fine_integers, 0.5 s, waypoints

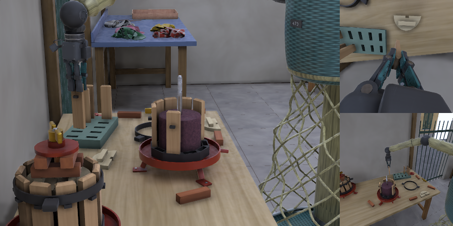R 978 -144 969, 0 0 -100, 73 69 0, 13. Base. Camera 1420 1437 1363, -42 -86 -29, -90 44 0
97778,-14434,96887,12441,28813,-63,1321,0,0,0

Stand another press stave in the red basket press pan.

93544,609,100251,16364,26781,52,35,0,0,0
